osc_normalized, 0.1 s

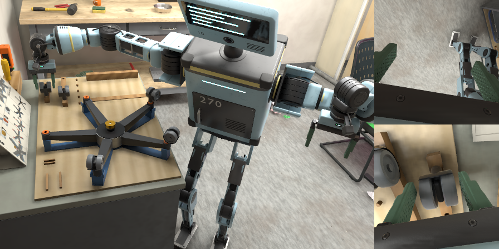R 191 -830 87, 4 3 -100, 65 -76 1, 62. L 297 398 275, 0 0 -100, 0 -100 0, 110. Base. Camera 1271 242 930, -77 -25 -58, -37 92 9

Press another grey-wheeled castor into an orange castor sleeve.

[0.001, -0.003, -0.016, 0.000, 0.000, 0.000, -0.14, 0.000, 0.000, 0.000, 0.000, 0.000, 0.000, -1.00, 0.000, 0.000, 0.000]
